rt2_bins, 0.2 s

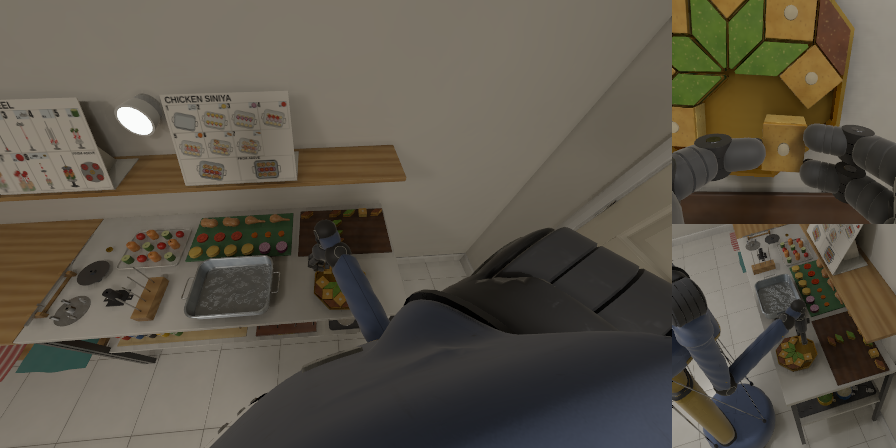R 541 -228 65, 0 0 -100, 48 88 0, 27, tips 0 -26 159, 15 24 160, -15 24 160. Base. Head -29 52. Camera 120 -41 949, 54 -30 -78, -48 -88 0

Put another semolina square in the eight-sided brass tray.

0 128 128 121 128 128 128 235 128 128 128 128 128 128 128 128 128 128 128 128 128 128
